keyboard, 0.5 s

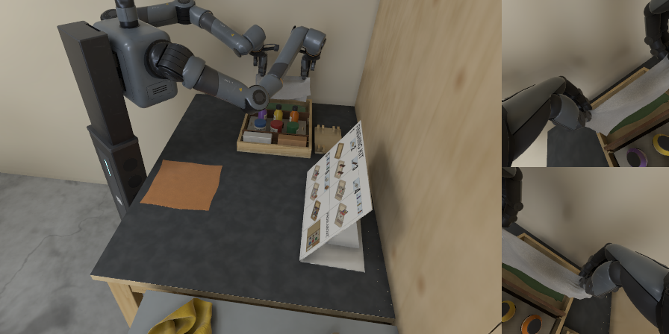R 245 627 1387, -4 100 -1, 15 1 99, 0, tips 18 44 121, 24 57 124, 6 54 123, -14 43 56. L 57 625 1413, 3 100 -1, -16 0 -99, 0, tips 17 -43 121, 24 -57 124, 6 -55 123, -14 -43 57. Base. Camera 1679, 1 64 77, 100 -1 0

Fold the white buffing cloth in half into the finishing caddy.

R> a4 f32 s6 e1 L> a2 f32 s1 e1
